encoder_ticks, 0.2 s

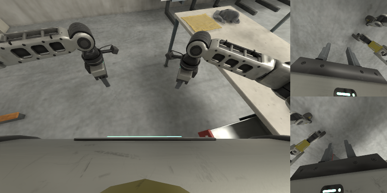R joints 59 44 -71 112 68 -95 -7, 395 -170 933, 0 0 -100, 94 -34 0, 36. L joints 78 50 -90 112 79 -85 -7, 401 191 953, 0 0 -100, -94 -35 0, 50. Torso joints 482. Base. Head 0 62. Camera 103 0 1336, 47 0 -88, 0 -100 0
2716,2554,1245,3320,2825,970,1967,36,2931,2614,1028,3323,2948,1086,1971,50,482,0,0,2048,2047,2754

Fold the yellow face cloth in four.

2716,2554,1245,3321,2825,970,1967,36,2931,2614,1028,3322,2949,1086,1970,50,482,27,0,2048,2047,2754
